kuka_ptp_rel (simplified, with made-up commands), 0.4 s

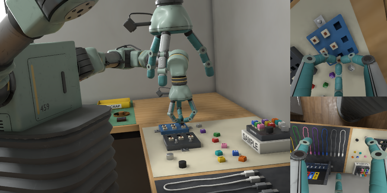R joints 116 15 -86 89 -108 124 124, 452 -17 286, 0 0 -100, 0 100 0, 142, tips 0 -82 147, 71 41 147, -71 41 147. L joints 111 93 -116 118 -126 104 108, 318 493 32, 0 0 -100, -43 90 0, 13, tips 0 14 133, 13 -7 134, -13 -7 133. Torso joints 279. Base. Camera 662 -716 374, -37 91 -18, 93 36 -9

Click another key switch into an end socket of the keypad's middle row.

L: PTP_REL {A1 -1.83, A2 -10.83, A3 -0.33, A4 3.97, A5 4.00, A6 -5.18, A7 16.33}
L: GRIP(0.0)
L: SET_thumb({thumb_x 0.0, thumb_y -2.0, thumb_z -2.7})
L: SET_index({index_x -2.0, index_y 1.1, index_z -2.0})
L: SET_middle({middle_x 1.0, middle_y 0.1, middle_z -2.0})
